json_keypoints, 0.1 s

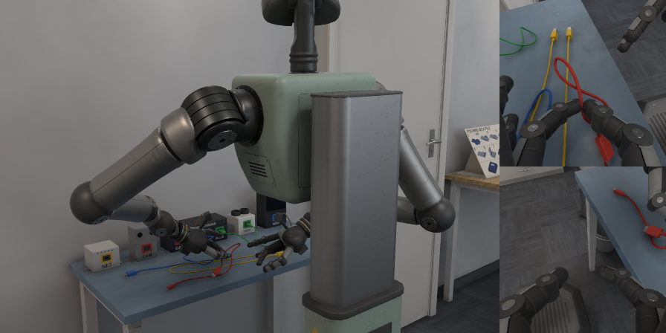R 280 -61 854, 21 79 -57, 97 -26 0, 30, tips 0 -25 145, 23 103 129, 0 23 147, -23 102 129. L 452 -27 844, -10 -83 -55, -94 26 -21, 0, tips 0 8 146, 23 -80 144, 0 -7 148, -23 -80 145. Base. Camera -818 795 1423, 79 -58 -20, -59 -80 -1
{"right": {"points": [254.7, -156.1, 922.7, 255.6, -54.6, 854.0, 304.0, -67.5, 853.9], "thumb": [0.0, -24.9, 144.9], "index": [23.0, 102.7, 129.0], "middle": [0.0, 22.9, 146.5], "ring": [-23.0, 102.5, 128.9]}, "left": {"points": [464.6, 72.0, 910.1, 442.8, -24.7, 841.7, 461.7, -29.8, 845.9], "thumb": [0.0, 8.4, 145.8], "index": [23.0, -79.7, 144.1], "middle": [0.0, -7.2, 148.0], "ring": [-23.0, -80.4, 144.6]}, "base": [0.0, 0.0, 0.000]}

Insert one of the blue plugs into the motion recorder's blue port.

{"right": {"points": [244.7, -154.3, 924.1, 245.4, -52.8, 855.4, 294.0, -65.6, 855.3], "thumb": [0.0, -25.0, 144.9], "index": [23.0, 102.3, 129.6], "middle": [0.0, 23.2, 146.4], "ring": [-23.0, 102.5, 128.8]}, "left": {"points": [469.4, 72.7, 910.6, 447.7, -24.0, 842.1, 466.5, -29.1, 846.3], "thumb": [0.0, -3.0, 140.9], "index": [23.0, -77.6, 144.9], "middle": [0.0, 10.0, 140.0], "ring": [-23.0, -80.3, 144.6]}, "base": [0.1, 0.0, 0.000]}
